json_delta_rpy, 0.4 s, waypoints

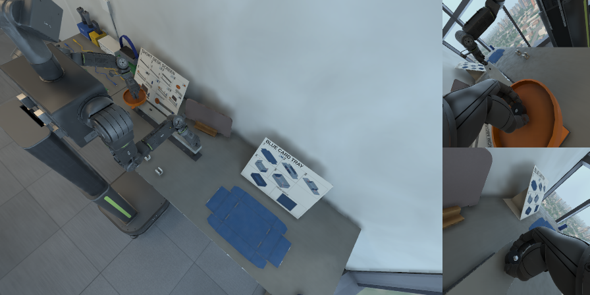R 406 -254 137, 1 0 -100, 28 -96 0, 22, tips 14 22 105, 20 56 105, 5 57 105, -8 35 47, -18 35 42. L 410 247 141, 0 -1 -100, 24 97 -1, 21, tips 17 -24 104, 20 -56 105, 4 -58 106, -8 -35 47, -18 -35 43. Base. Camera -64 -666 1251, 44 21 -87, 62 -78 12

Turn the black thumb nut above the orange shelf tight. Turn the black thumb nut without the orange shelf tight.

{"right": {"position": {"x": -1.5, "y": 1.7, "z": 0.3}, "rotation": {"roll": -0.2, "pitch": 0.4, "yaw": -0.8}, "grip": 0.09, "thumb": {"thumb_x": 0.5, "thumb_y": 17.0, "thumb_z": -5.0}, "index": {"index_x": -1.8, "index_y": -9.4, "index_z": -3.1}, "middle": {"middle_x": 0.4, "middle_y": -10.5, "middle_z": -4.1}, "ring": {"ring_x": -0.1, "ring_y": 0.1, "ring_z": -0.1}, "little": {"little_x": 0.5, "little_y": -0.7, "little_z": 0.6}}, "left": {"position": {"x": 1.1, "y": -1.4, "z": 1.1}, "rotation": {"roll": 0.0, "pitch": 0.0, "yaw": -0.8}, "grip": 0.07, "thumb": {"thumb_x": -5.5, "thumb_y": -15.4, "thumb_z": -5.0}, "index": {"index_x": -1.1, "index_y": 7.7, "index_z": -2.1}, "middle": {"middle_x": 0.0, "middle_y": 10.4, "middle_z": -4.0}, "ring": {"ring_x": -0.8, "ring_y": -0.7, "ring_z": -0.7}, "little": {"little_x": 0.5, "little_y": 0.8, "little_z": 0.6}}, "base": {"forward": 0.1, "left": 0.0, "turn_left": 0.0}}
